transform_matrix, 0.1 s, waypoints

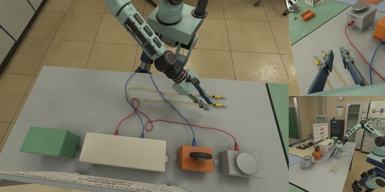R 392 395 102, -4 81 -59, 100 0 -6, 25. Camera 769 321 754, -36 -26 -90, -54 84 -3
matrix: 0.052 0.998 -0.037 0.392 0.589 0.000 0.808 0.395 0.806 -0.064 -0.588 0.102; gripper: 0.025

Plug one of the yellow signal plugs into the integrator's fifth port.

matrix: -0.059 0.986 -0.156 0.376 0.594 0.161 0.788 0.396 0.802 -0.046 -0.595 0.096
